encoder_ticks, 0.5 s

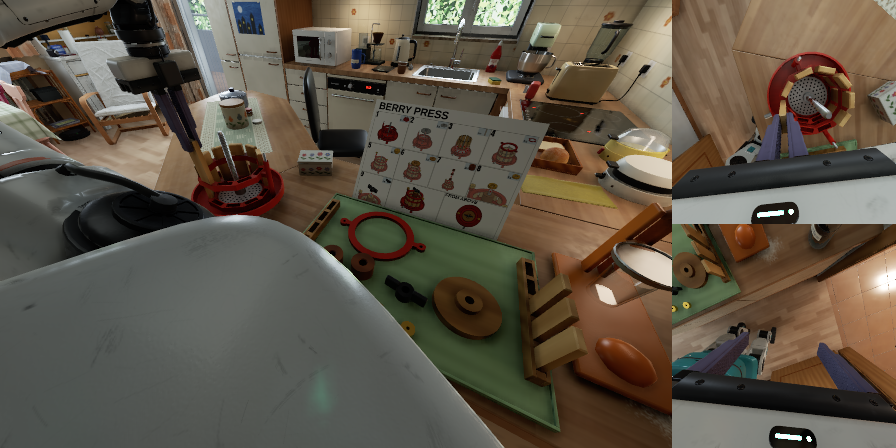R joints -12 130 47 106 137 -102 43, 330 -280 347, 0 0 -100, 0 -100 0, 128. L joints 58 134 -57 88 -68 99 78, 104 672 236, 0 0 -100, 90 44 0, 11. Torso joints 398. Base. Head 58 44. Camera 114 69 471, 38 61 -69, 85 -53 0
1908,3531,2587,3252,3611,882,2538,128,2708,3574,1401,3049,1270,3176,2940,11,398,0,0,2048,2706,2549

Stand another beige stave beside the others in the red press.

1908,3530,2587,3252,3610,882,2538,128,2757,3572,1282,3110,1239,3081,2955,0,398,0,0,2048,2705,2549
